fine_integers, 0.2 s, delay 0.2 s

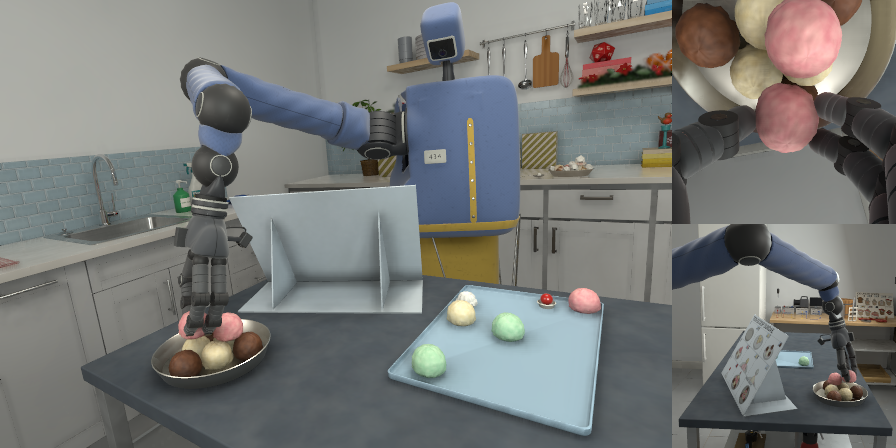R 868 -457 94, 22 -19 -96, 64 77 0, 41, tips 0 -32 176, 15 31 178, -15 31 178. Camera 1425 -33 371, -94 -26 -20, -25 96 -9
86809,-45740,9425,9745,26885,-1464,4057,0,-3187,17596,1517,3147,17801,-1517,3093,17758

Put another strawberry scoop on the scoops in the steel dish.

86693,-45675,7349,9736,26873,-1449,2612,0,-2987,17596,1517,2947,17801,-1517,2993,17758
